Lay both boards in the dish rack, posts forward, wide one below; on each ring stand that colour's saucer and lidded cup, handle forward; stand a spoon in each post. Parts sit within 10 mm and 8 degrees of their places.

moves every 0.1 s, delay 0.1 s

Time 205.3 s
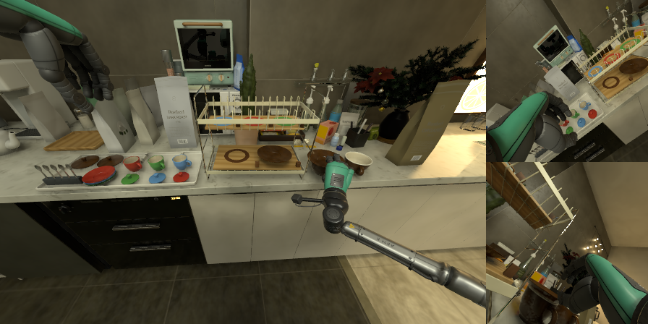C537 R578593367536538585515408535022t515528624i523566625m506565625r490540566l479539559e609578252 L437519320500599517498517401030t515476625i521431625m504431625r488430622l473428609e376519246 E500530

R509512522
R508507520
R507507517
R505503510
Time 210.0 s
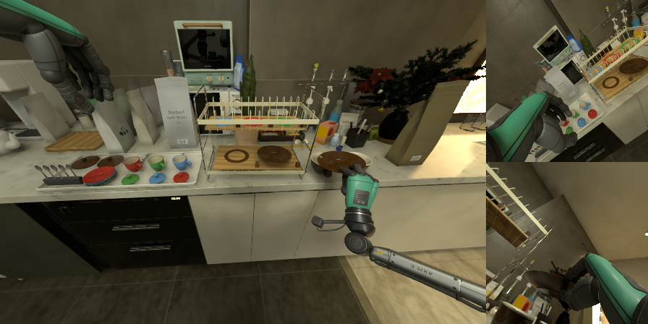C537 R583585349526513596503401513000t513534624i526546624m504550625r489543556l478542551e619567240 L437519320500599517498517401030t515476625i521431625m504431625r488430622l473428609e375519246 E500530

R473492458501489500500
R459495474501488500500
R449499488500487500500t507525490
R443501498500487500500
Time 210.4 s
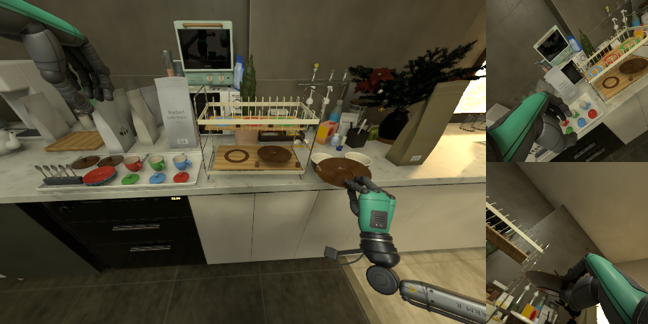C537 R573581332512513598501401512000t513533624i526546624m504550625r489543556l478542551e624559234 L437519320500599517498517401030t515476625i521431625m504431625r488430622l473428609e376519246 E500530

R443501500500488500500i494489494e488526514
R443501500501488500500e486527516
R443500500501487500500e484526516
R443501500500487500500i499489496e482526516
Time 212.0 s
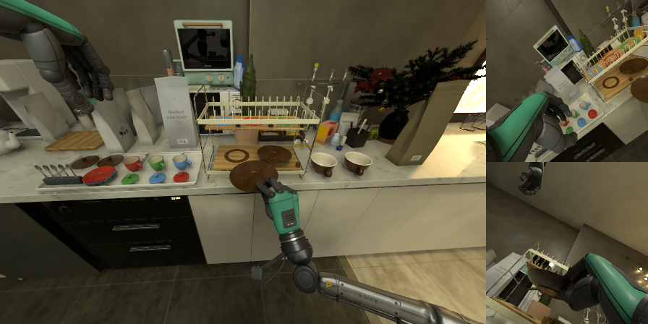C537 R513582332469513594496401512000t514533624i525547624m502548624r489543556l478542551e605585249 L437519320500599517498517401030t515476625i521431625m504431625r488430622l473428609e376519246 E500530

R491501531500500500500e486504519
R486501546499500500500
R484502552i493488494m500490494
R483501555499500500500
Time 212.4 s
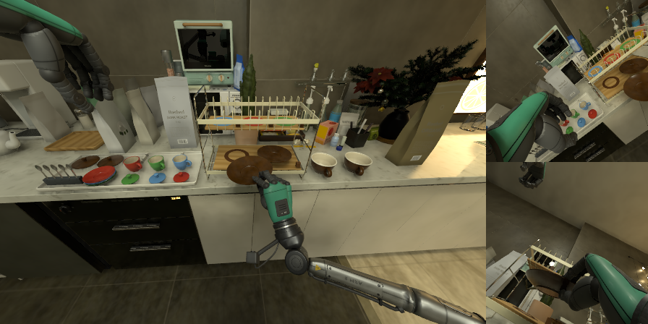C537 R510583342469513594496401513000t515533624i526546624m505549625r489543556l478542551e600586255 L437519320500599517498517402030t515476625i521431625m504431625r488430622l473428609e376519246 E500530

R483502555498500499500m499491495
R483501555i495489495m497492496
R483501554498500499500
R485503548495500499500i496489495m499490494e470492527
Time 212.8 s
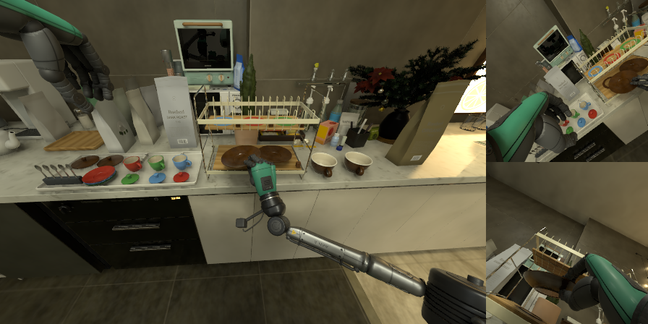C537 R503584365469516594495401515000t514533624i523547625m507550625r489543556l478542551e587588267 L437519320500599517498517402030t515476625i521431625m504431625r488430622l473428609e376519246 E500530

R488506539492500498500i499491496m500490494
R492508526490500497500
R495508516490500496500m497492496
R497507510490500496500
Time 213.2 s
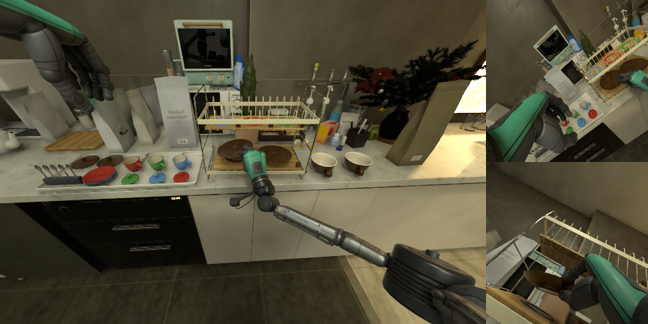C537 R498587381469525592493403524000t514533624i523546624m508549625r489543556l478542551e578585276 L437519320500599517498517401030t515476625i521431625m504431625r488430622l473428609e376519246 E500530

R497506507490500497500i497492496m497491494
R498506505491500497500
R498505504492500497500t507526489m500489493
R499505502493500497500
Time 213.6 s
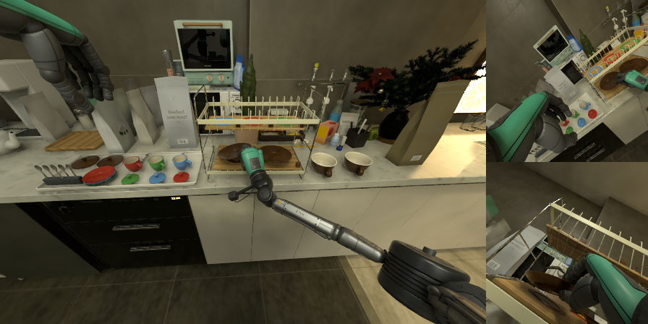C537 R497591384471539587488408537000t513533624i524545624m504549624r489543556l478542551e576585277 L437519320500599517498517401030t515476625i521431625m504431625r488430622l473428609e376519246 E500530

R499503501494500498500i495489495
R500504501494500498500
R500504501494500498500t506526490i493487494
R500504501494500498500
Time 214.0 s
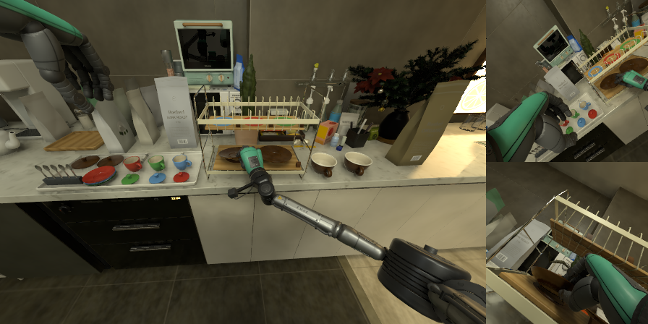C537 R497593385472547583485412545000t515532624i526546624m503547623r489543556l478542551e577584277 L437519320500599517498517402030t515476625i521431625m504431625r488430622l473428609e376519246 E500530

R499504501494500498500
R499503501
hold
hold
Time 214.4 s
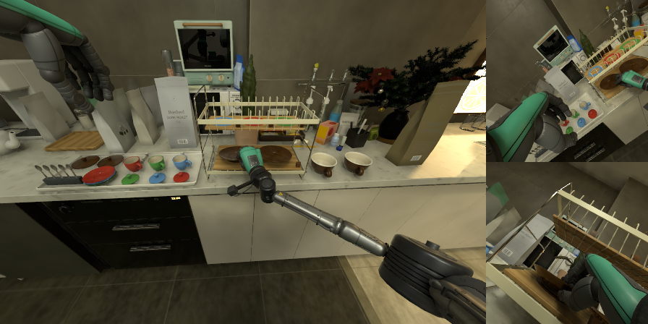C537 R497595385473554580483416551000t515531625i525546624m503547623r489543556l478542551e577582278 L437519320500599517498517402030t515476625i521431625m504431625r488430622l473428609e376519246 E500530

hold
R500501500t502515496i497495498m502495498
Rt500501500i500501500m500499500
Rt500499500m499501500
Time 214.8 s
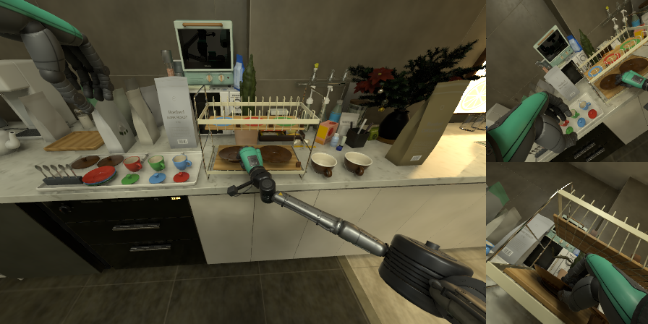C537 R497595385473554580483416551001t515530625i524546624m504546623r489543556l478542551e577583278 L437519320500599517498517402030t515476625i521431625m504431625r488430622l473428609e376519246 E500530

Rt501499500i501502501m499502500
Rt501500499i501504501m499503500
R500499500t501500499i502505501m499505500
Rt500496499i501517501m500512502r500499504l500499501
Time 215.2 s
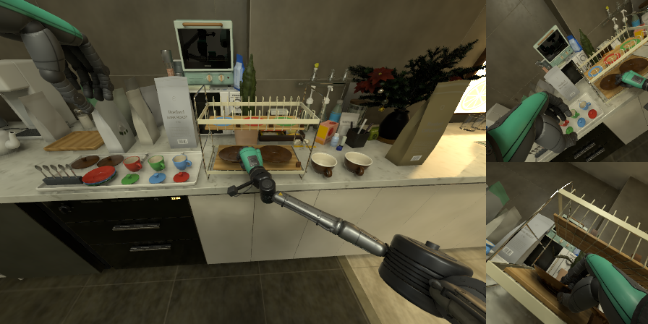C537 R497595385473554580483416551005t515527625i524546624m503549623r489543556l478542551e577583278 L437519320500599517498517401030t515476625i521431625m504431625r488430622l473428609e376519246 E500530

Rt500496499i501519501m501514502l501498505
Ri500515501m503511502r500498507l500499504
Ri499507500l500499503
Rm502502500r500499505l501498503
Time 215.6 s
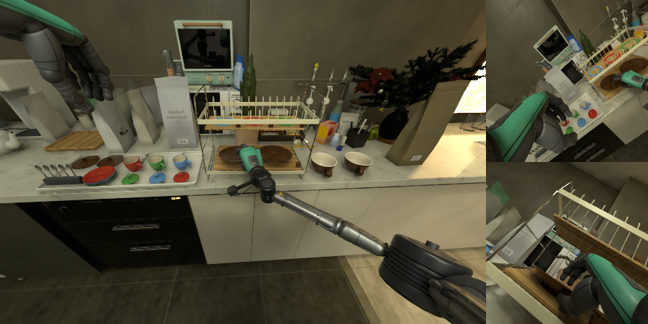C537 R497595385473554580483416551024t515525624i525564626m504563625r490541562l478540555e577583278 L437519320500599517498517402030t515476625i521431625m504431625r488430622l473428609e376519246 E500530

Rr500500502l501499503
Rm501501500r500500502
Rt499498501l500500501
Rl500500501
Rl500500501
Rt500498501
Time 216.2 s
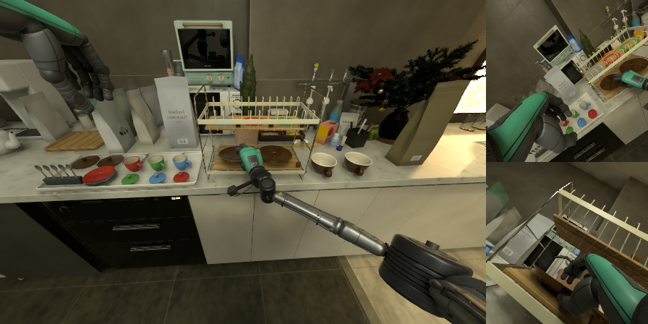C537 R497595385473554580483416551025t515525624i524565625m506565625r490540566l478538559e577583278 L437519320500599517498517402030t515476625i521431625m504431625r488430622l473428609e376519246 E500530

R501500499
R503500492
R506499482
R509496472
R509493465502500500500e525501485
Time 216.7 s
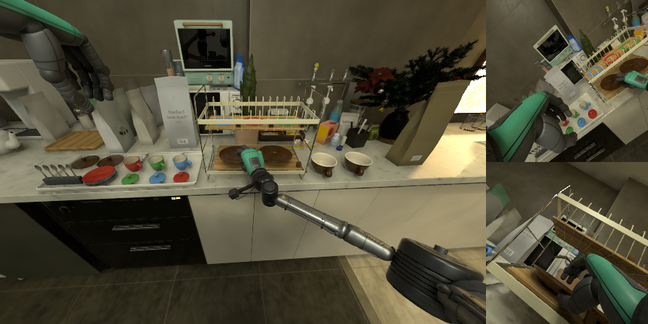C537 R498595381473554580483416551025t515525625i524565625m506565625r490540566l478539559e580583277 L437519320500599517498517401030t515476625i521431625m504431625r488430622l473428609e376519246 E500530

R509489460503500501500t500501500
R509487456504500501500t500503499
R510485455504500502500t500505499
R509486457504500502500e523499480
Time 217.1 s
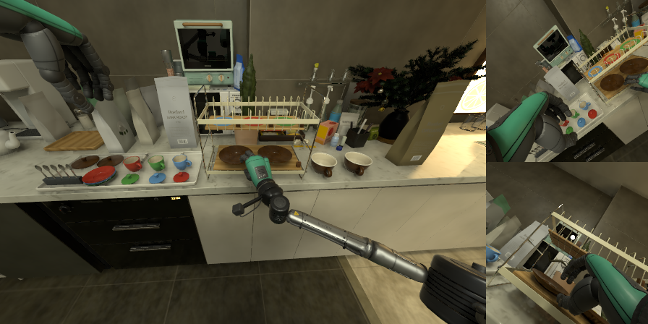C537 R502590364473551582484414548025t515525624i524565625m506565625r490540566l478539559e590584269 L437519320500599517498517401030t515476625i521431625m504431625r488430622l473428609e376519246 E500530

R507489466503500501500
R505492476502500500500
R502495488
R500497495
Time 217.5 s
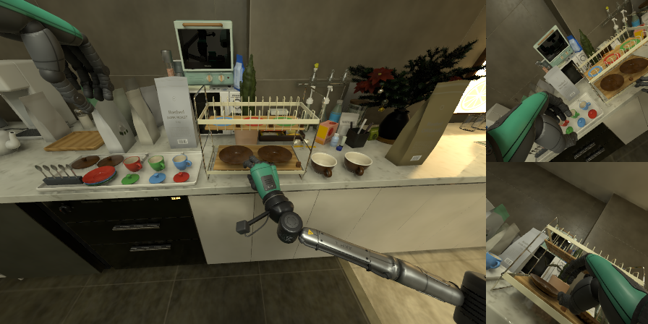C537 R504586352472547584485412545022t515528624i524565625m506565625r490540566l478539559e597584263 L437519320500599517498517402030t515476625i521431625m504431625r488430622l473428609e376519246 E500530

hold
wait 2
Rt504502501i500504501m500501500
Rt527514498i501522501m500513504r500499505l501500502
Rt546532485i503554491m500545503r499509534l500501515
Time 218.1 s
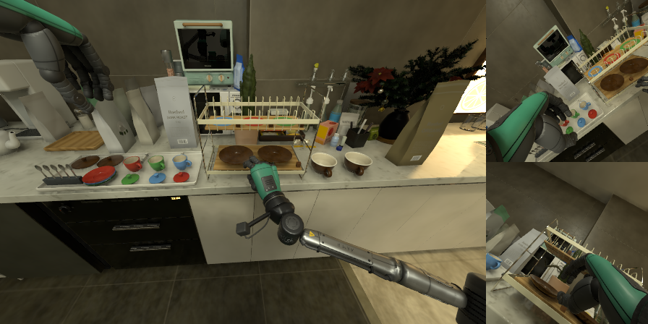C537 R504586351472547584485412545023t518529625i524568626m506566625r490540566l478539559e598584262 L437519320500599517498517402030t515476625i521431625m504431625r488430622l473428609e376519246 E500530

Rt544549469i502564477m499564493r495552553l492524541
Rt520555458i500547475m498566476r493596529l483565536
Rt494546463i500523482m498540478r495587499l479576510
Rt491524479r498547482l488556485
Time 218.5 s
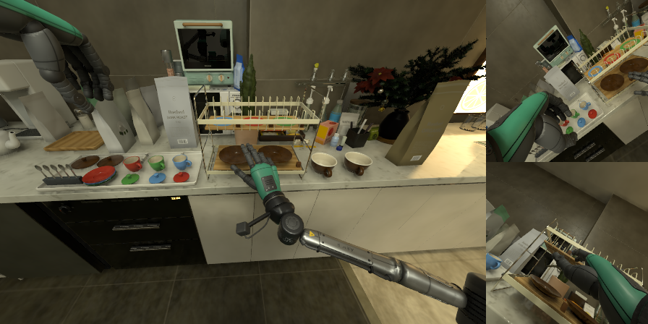C537 R504586351472547584485412545037t570586588i526636605m505641614r484613619l466583605e598584262 L437519320500599517498517401030t515476625i521431625m504431625r488430622l473428609e376519246 E500530

Rt494507495i499499501m500503497l497522486
Rt500492507i493478518m499479513r500493504l501505496
Rt494478513i490444528m499432516r502454516l503480512
Rt482466512i493422520m501404484r505414496l510442512
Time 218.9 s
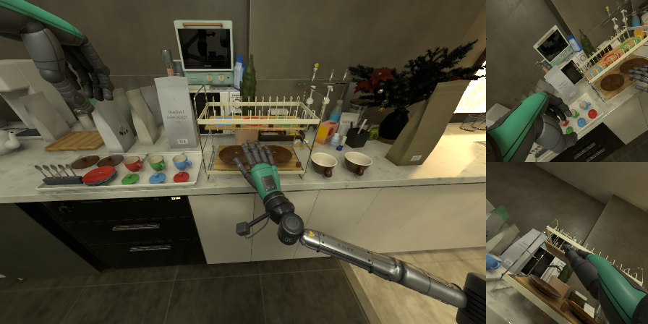C537 R504586351472547584485412545019t560597581i522627613m504634617r483631609l460618590e598584262 L437519320500599517498517401030t515476625i521431625m504431625r488430622l473428609e376519246 E500530

Rt469458501i498434505m503425456r506418458l516425481
Rt471465493m502467457r505454452l513446458
Ri501488497r502489471l510481463
Ri500494498m500498493r501499492l503498484
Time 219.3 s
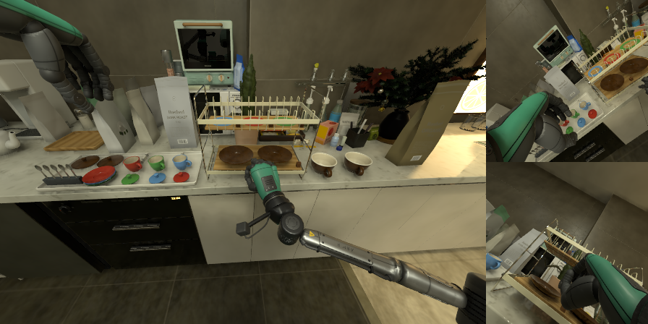C537 R504586351472547584485412545000t528550585i517551625m506544580r490540574l476539569e598584262 L437519320500599517498517401030t515476625i521431625m504431625r488430622l473428609e376519246 E500530

Rt497498498m500500495r500500494l501500495
R495501504499500500500t497498498i500499500l500500498
R485503510496500499500t498498499i500499500
R474505516493500498500i500501500
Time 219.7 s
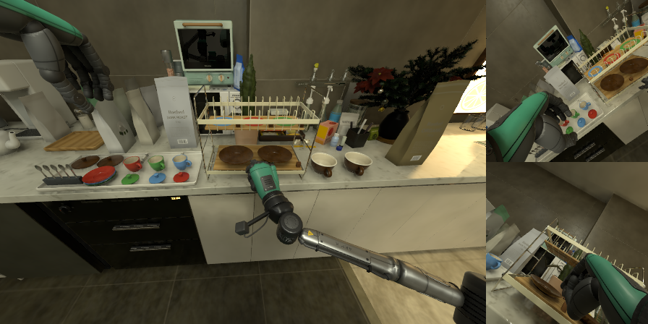C537 R503586352472548583485412546000t522545581i517548625m506544574r490540567l478539560e597584263 L437519320500599517498517402030t515476625i521431625m504431625r488430622l473428609e376519246 E500530

R466506520490500497500
R467507519490500497500i500501500e470497527
R474505515492500497500
R484503509495500498500i500502501
